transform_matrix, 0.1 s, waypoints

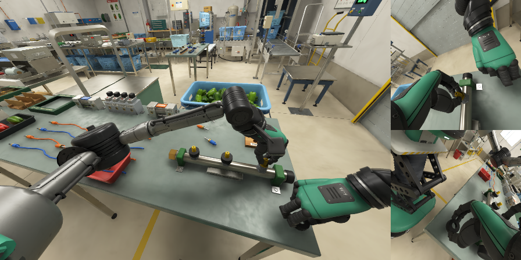R 336 -182 37, -1 -1 -100, -17 99 -1, 29, tips 15 25 124, 23 69 125, 6 69 125, -10 43 56, -22 42 51. L 455 -98 95, -3 -4 -100, -47 88 -2, 4, tips 15 -37 124, 24 -59 125, 6 -55 125, -10 -43 56, -22 -42 51. Base. Head 15 29. Camera 182 23 425, 72 23 -65, 25 -97 -6
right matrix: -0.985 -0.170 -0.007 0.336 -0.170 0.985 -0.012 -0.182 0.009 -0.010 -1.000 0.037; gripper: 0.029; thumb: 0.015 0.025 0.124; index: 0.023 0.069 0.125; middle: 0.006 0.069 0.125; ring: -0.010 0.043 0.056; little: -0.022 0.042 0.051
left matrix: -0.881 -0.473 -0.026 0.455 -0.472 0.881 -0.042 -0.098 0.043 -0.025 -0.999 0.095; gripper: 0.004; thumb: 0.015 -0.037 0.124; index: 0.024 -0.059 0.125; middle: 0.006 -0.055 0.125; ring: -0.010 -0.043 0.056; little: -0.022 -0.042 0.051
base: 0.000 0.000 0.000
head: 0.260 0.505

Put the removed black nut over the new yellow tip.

right matrix: -0.985 -0.173 -0.004 0.336 -0.173 0.985 -0.012 -0.182 0.006 -0.011 -1.000 0.037; gripper: 0.014; thumb: 0.015 0.046 0.118; index: 0.023 0.058 0.122; middle: 0.007 0.060 0.122; ring: -0.010 0.044 0.055
left matrix: -0.880 -0.475 -0.027 0.455 -0.474 0.880 -0.041 -0.098 0.044 -0.023 -0.999 0.094; gripper: 0.000; thumb: 0.015 -0.038 0.124; index: 0.024 -0.058 0.125; middle: 0.006 -0.054 0.125; little: -0.021 -0.041 0.051
base: 0.000 0.000 0.001
head: 0.253 0.489
